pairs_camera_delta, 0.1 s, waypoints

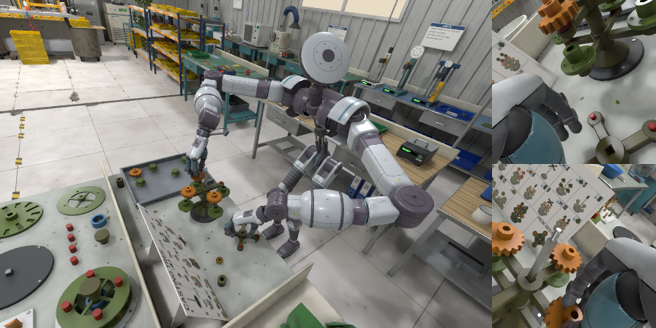R -231 33 1094, -9 81 58, -50 47 -73, 18, tips 22 38 153, 34 76 155, 8 77 155. L -21 303 996, -12 81 57, 99 17 -3, 51, tips 21 -22 153, 34 -93 155, 9 -94 154. Base. Camera 1643, 12 -81 -57

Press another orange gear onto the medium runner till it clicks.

R: position x=+3 y=-16 z=-12 rotation rx=+0.0 ry=+0.0 rz=+0.0 grip=+1 thumb thumb_x=+0 thumb_y=+1 thumb_z=-1 index index_x=+0 index_y=+1 index_z=+0 middle middle_x=+0 middle_y=+1 middle_z=+0 | L: position x=-1 y=+0 z=+0 rotation rx=-0.3 ry=-0.2 rz=+0.1 grip=+1 thumb thumb_x=+0 thumb_y=+0 thumb_z=+0 index index_x=+0 index_y=+0 index_z=+0 middle middle_x=+0 middle_y=-1 middle_z=+0 | base forward=+0 left=+0 turn_left=+0.0
